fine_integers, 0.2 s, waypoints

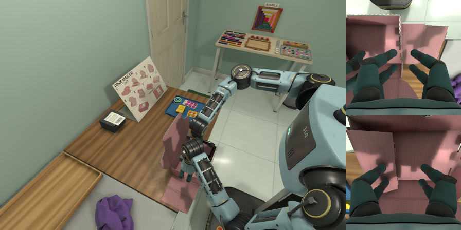R 443 -41 834, 0 -6 -100, 2 100 -6, 69, tips 19 -42 131, 19 43 131, -19 43 131, -19 -41 131. L 426 112 865, 2 0 -100, 2 100 0, 26, tips 18 22 130, 19 -20 130, -19 -21 130, -19 20 130. Base. Camera 343 461 1636, 29 -62 -72, -90 -43 0
44302,-4124,83392,-352,-31384,935,6863,1854,-4210,13076,1857,4273,13095,-1857,4273,13110,-1857,-4127,13068,42641,11224,86478,250,31234,16,2604,1843,2189,13040,1857,-2036,13022,-1857,-2064,13007,-1857,2025,13025,0,0,0

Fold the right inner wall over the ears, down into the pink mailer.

44273,-4169,83301,-326,-31373,812,6905,1849,-4228,13149,1857,4297,13095,-1857,4288,13078,-1857,-4362,13089,43115,10350,82619,252,31555,-70,3099,1844,2331,13045,1857,-2367,13084,-1857,-2404,13067,-1857,2363,13087,-1,5,-2
